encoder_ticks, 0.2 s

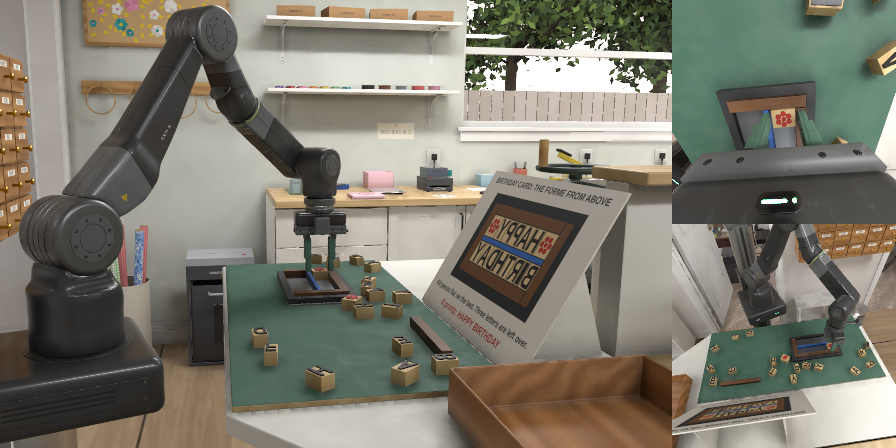R joints -25 46 79 0 55 -47, 582 170 44, 0 0 -100, 95 -30 0, 39. Torso joints 482. Camera -27 -1054 355, 46 87 -16, 88 -47 0
1764,2576,2942,2046,2674,1508,39,482

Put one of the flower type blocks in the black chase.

1772,2555,2934,2046,2701,1501,39,482
